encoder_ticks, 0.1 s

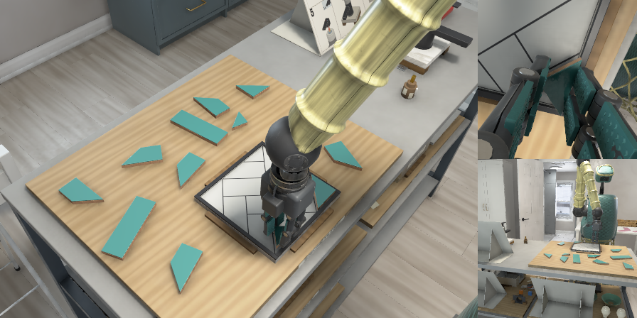R joints 153 -3 26 130 -21 -26 133, 515 -25 931, -1 -1 -100, -100 -2 1, 26. Torso joints 587. Base. Camera 244 398 1675, 45 -49 -74, -72 -69 2
3784,2015,2342,3527,1804,1750,3558,26,587,0,0,2048

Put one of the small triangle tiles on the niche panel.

3781,2012,2341,3528,1804,1755,3559,16,587,0,0,2048
